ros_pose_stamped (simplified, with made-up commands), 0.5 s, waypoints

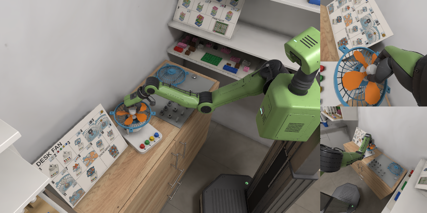R 712 -188 985, 4 -18 -98, 98 18 1, 19, tips 17 23 124, 15 69 125, 7 45 63, -10 43 56. Base. Camera 508 720 2041, 4 -67 -74, -100 -7 1
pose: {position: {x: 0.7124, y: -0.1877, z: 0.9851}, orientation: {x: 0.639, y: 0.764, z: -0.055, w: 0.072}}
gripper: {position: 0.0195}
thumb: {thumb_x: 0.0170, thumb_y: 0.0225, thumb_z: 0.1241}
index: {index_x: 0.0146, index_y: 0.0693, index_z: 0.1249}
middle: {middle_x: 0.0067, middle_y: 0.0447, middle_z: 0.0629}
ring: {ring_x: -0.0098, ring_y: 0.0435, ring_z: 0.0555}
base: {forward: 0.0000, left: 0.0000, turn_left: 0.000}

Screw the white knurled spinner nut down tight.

pose: {position: {x: 0.7124, y: -0.1870, z: 0.9860}, orientation: {x: 0.609, y: 0.784, z: -0.073, w: 0.091}}
gripper: {position: 0.0050}
thumb: {thumb_x: 0.0136, thumb_y: 0.0372, thumb_z: 0.1212}
index: {index_x: 0.0176, index_y: 0.0551, index_z: 0.1218}
middle: {middle_x: 0.0067, middle_y: 0.0447, middle_z: 0.0628}
ring: {ring_x: -0.0098, ring_y: 0.0427, ring_z: 0.0563}
